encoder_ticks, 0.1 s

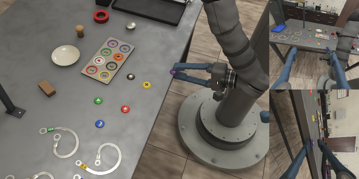R joints 67 -20 -147 75 137 -157 154, 402 -109 10, 47 -85 -23, 12 -20 97, 26. L joints 35 83 -59 131 116 -21 140, 430 184 232, 41 -79 -46, -88 -47 1, 124. Camera 920 271 776, -37 -44 -82, -77 63 1
2809,1817,377,2898,3603,262,3800,26,2449,2993,1372,3539,3371,1804,3637,124

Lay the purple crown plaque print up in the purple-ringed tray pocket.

2810,1820,378,2900,3600,262,3799,6,2450,2993,1372,3539,3370,1804,3637,124
